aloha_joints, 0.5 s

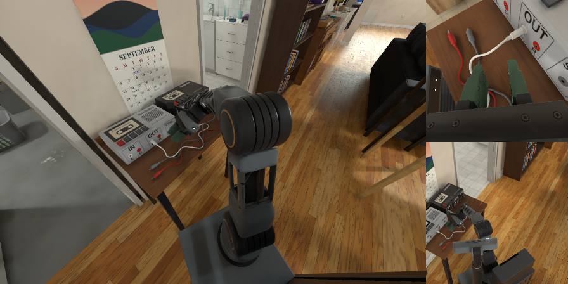R joints 10 11 109 -126 -80 -124, 458 84 73, -1 81 -59, 100 4 4, 30. Torso joints 181. Base. Camera 11 131 489, 61 -30 -73, -45 -89 0
[0.169, 0.198, 1.908, -2.204, -1.394, -2.156, 0.32, 0.181, 0.000, 0.000, 0.000]

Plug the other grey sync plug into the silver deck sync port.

[0.025, 0.259, 1.919, -2.239, -1.502, -2.274, 0.32, 0.181, 0.000, 0.000, 0.000]
